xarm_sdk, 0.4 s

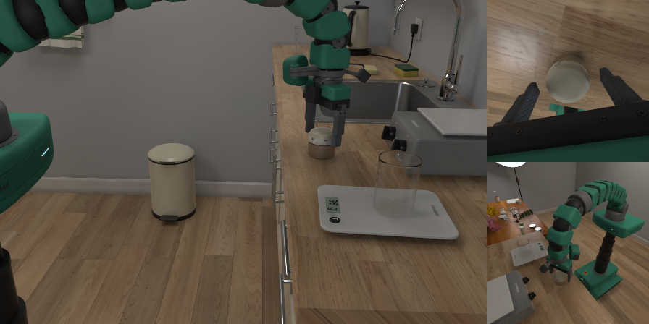R 717 232 52, -1 0 -100, 48 -88 0, 94. Camera 572 -812 417, -3 92 -39, 100 4 1
arm.set_servo_cartesian([716.8, 231.8, 52.2, -179.9, 0.7, 28.4])
arm.set_gripper_position(726)

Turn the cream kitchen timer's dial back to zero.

arm.set_servo_cartesian([717.0, 231.9, 51.8, -179.4, 0.5, 28.2])
arm.set_gripper_position(393)
